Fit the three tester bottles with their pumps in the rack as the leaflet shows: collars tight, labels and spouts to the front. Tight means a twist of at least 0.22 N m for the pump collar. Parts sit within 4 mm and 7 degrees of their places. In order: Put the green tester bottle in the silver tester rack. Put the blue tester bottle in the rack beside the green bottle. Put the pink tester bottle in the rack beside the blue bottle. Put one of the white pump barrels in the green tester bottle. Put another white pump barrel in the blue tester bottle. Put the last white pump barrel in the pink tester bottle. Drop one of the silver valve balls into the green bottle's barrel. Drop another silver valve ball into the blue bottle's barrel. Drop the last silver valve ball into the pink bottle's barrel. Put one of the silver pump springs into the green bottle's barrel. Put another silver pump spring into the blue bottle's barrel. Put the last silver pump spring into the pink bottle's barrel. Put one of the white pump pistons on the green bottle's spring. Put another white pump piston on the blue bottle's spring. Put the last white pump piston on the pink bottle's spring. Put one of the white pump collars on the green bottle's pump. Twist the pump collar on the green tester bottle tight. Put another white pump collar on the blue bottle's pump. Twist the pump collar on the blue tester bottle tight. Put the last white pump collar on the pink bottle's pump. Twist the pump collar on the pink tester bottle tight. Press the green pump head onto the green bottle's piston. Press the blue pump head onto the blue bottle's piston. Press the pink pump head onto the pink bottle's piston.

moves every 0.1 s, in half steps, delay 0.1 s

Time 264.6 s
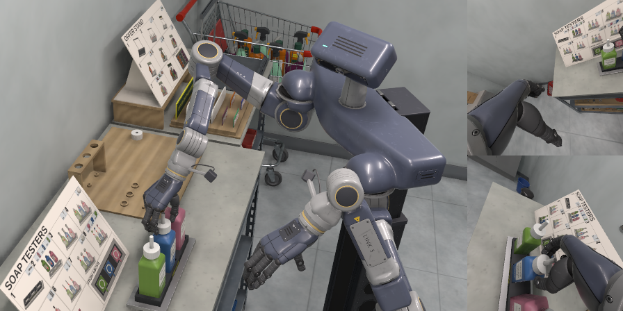C535 R472769560500600501437501422049t515515624i524578625m506579625r490539565l478539560e493694655 L538720473500600500595500530096t515512623i521394624m504394625r487393622l472396602e603729454

R501498502498438501500
R501498502500436500500e493560506
R501500502500430500500
R502500501500422500500e485566477
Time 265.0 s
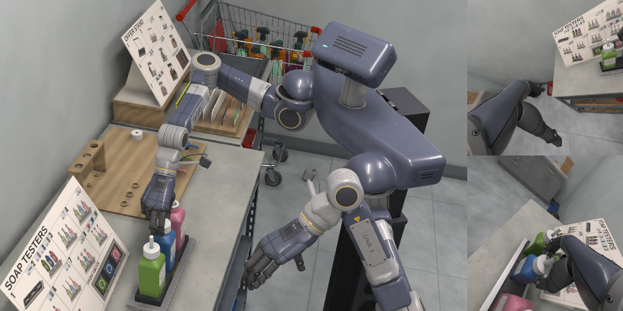C535 R471769560500600500480500402049t515515624i524578625m506579625r490540566l478539560e493705660 L538720473500600500595500530096t515512623i521394624m504394625r487393622l472396602e603729454

R502500501501416502500
R501500502501404502500e474536433
R502500501500394500500
R502498501500390500500e472506390
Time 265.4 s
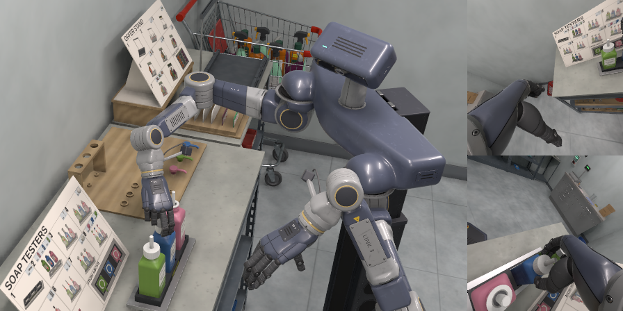C535 R471770560500600500544500410049t515515624i524578625m506579625r490540566l478539560e489717652 L538720473500600500595500530096t515512623i521394624m504394625r487393622l472396602e603729454

R502500501502392501500
R502500501502412501500
R503498503502438501500e495486426
R501498504501468502500
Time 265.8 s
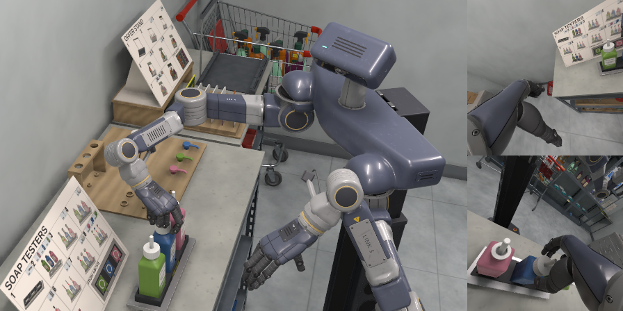C535 R472770560500600500594500466049t515515624i524578625m506579625r490540566l478539560e485718630 L538720473500600500595500530096t515512623i521394624m504394625r487393622l472396602e603729454

R501498504501490502500
hold
hold
R501500502500502500500t500504500i500496500m500496500
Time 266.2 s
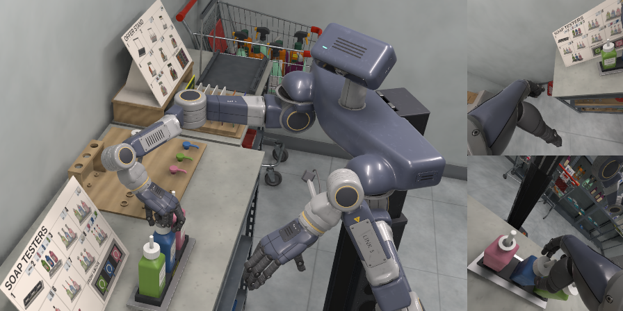C535 R472769560500600500598500480049t515515624i524578625m506579625r490540566l478539560e485716625 L538720473500600500595500530096t515512623i521394624m504394625r487393622l472396602e603729454

R500500500500504500500t500505500
R502500501500506500500t500505500i500496500m500496500
R503500503500506500500t500504500i500496500m500496500
R501498504500506500500t500504500m500496500
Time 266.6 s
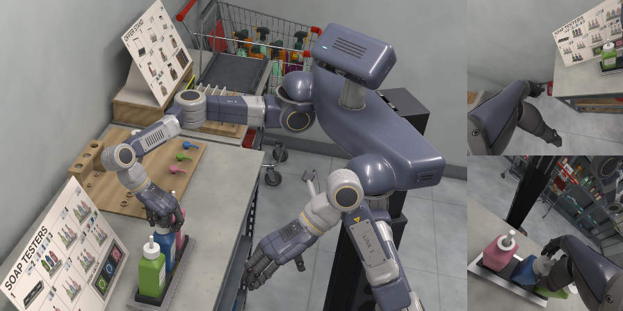C535 R472769560500600500598500478041t515519624i524574625m506575625r490540566l478539560e485717626 L538720473500600500595500530096t515512623i521394624m504394625r487393622l472396602e603729454

R501498504500508500500t500499500i500496500m500496500
R502500501500522500500t500503500i500500501m500499500
R502500501498542501500t501510498i499498500m500497499r500500498l501500498
R501500504499572502500t502518496i499495499m500495498r500500497e509508579
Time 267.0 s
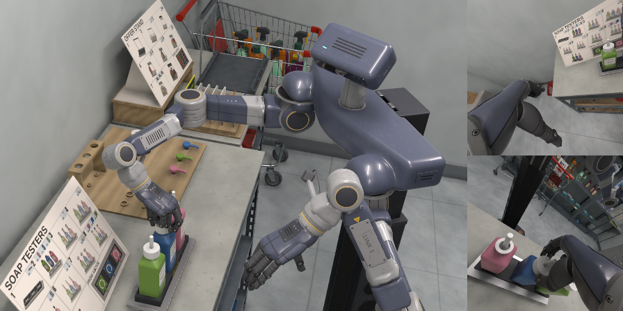C535 R472770560500600501595500468038t515519624i524572625m506572625r490540566l478539560e485717629 L538720473500600500595500530096t515512623i521394624m504394625r487393622l472396602e603729454

R499500504500598500500t502517496i499493498m500493497r500500497l501500497e517502601
R501498504498610501500t502517496i499491498m500490497r500500497
R501498504498610501500t502516497r500500497l501500498e528484596
R502498501498598501500r500500497l500500498e523460572
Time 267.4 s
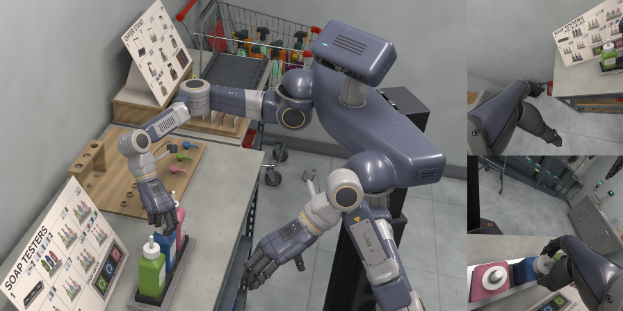C535 R471770560499600501554501416035t514522624i524572625m506572625r490540562l479539557e488718648 L538720473500600500595500530096t515512623i521394624m504394625r487393622l472396602e603729454

R502498499498588501500r500500497l500500498e519432544
R500498500498580501500
R501498502498568501500t503517496m499492498r500501498l500501498e513412500
R503498503498560501500e510418485
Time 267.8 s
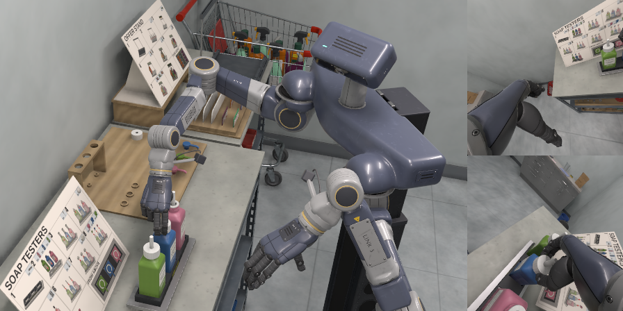C535 R471770560500600501487501401035t514522624i524571625m506572625r490540559l479539554e493705659 L538720473500600500595500530096t515512623i521394624m504394625r487393622l472396602e603729454

R503498503500558500500e503454482
R502500501500562500500r499501499l500501498e494500485
R501500502500568500500e485534484
R501498502498572501500
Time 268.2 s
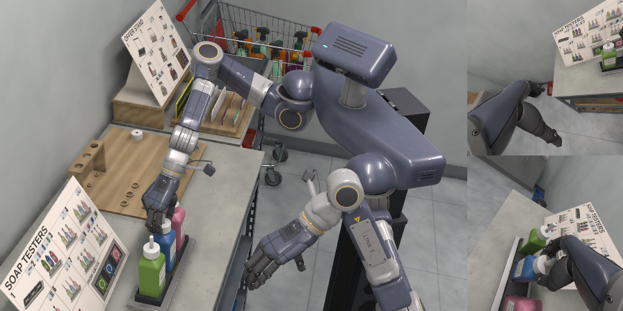C535 R472770560500600501445500417035t514522624i524571625m506572625r490541557l478541552e494695657 L538720473500600500595500530096t515512623i521394624m504394625r487393622l472396602e603729454

R499498502498580501500r500501499l500501499
R501500502500594500500e474500418
R502500499500604500500
R500500500502610499500e478510390
